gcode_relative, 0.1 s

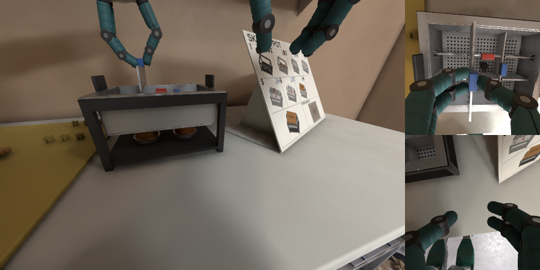R 375 -161 216, 20 0 -98, 0 -100 0, 40, tips 0 -29 145, 12 28 147, -12 28 147. L 534 52 204, 14 -8 -99, 10 -99 9, 8, tips 0 13 145, 12 -12 146, -12 -12 146. Base. Camera 191 -17 180, 89 -17 -43, -19 -98 0

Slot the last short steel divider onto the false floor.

T1 G91 G1 X0.0 Y0.0 Z0.0 A0.0 B0.0 C0.0 S39.8
T2 G91 G1 X-0.9 Y0.0 Z-2.1 A0.0 B0.0 C0.0 S0.0
